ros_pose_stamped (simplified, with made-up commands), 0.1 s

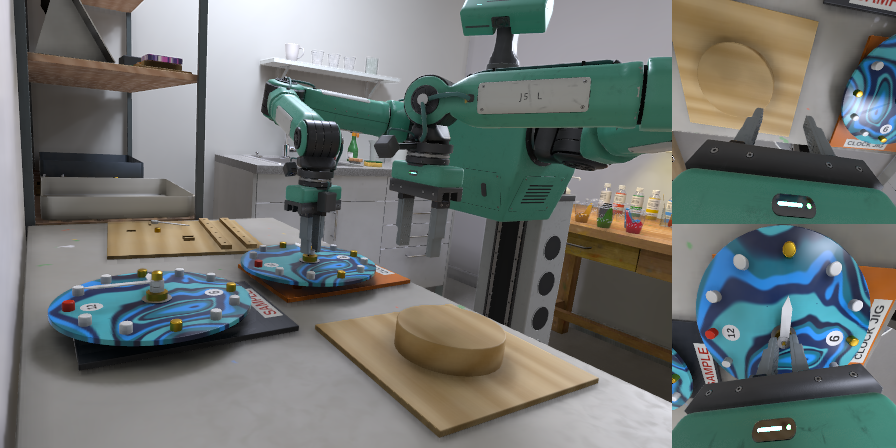R 542 15 65, 0 0 -100, -95 -31 0, 17. L 496 273 135, 0 0 -100, 0 -100 0, 60. Base. Camera 962 800 292, -51 -84 -19, -86 50 8
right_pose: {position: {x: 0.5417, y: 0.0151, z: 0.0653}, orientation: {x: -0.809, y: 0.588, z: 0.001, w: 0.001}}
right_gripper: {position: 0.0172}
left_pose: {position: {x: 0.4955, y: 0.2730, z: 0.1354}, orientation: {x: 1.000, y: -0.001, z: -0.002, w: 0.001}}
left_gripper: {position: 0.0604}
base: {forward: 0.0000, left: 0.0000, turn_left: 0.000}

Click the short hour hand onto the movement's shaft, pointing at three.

right_pose: {position: {x: 0.5417, y: 0.0144, z: 0.0654}, orientation: {x: -0.809, y: 0.588, z: 0.001, w: -0.001}}
right_gripper: {position: 0.0292}
left_pose: {position: {x: 0.4959, y: 0.2730, z: 0.1351}, orientation: {x: 1.000, y: -0.001, z: -0.002, w: 0.000}}
base: {forward: 0.0002, left: -0.0001, turn_left: 0.000}
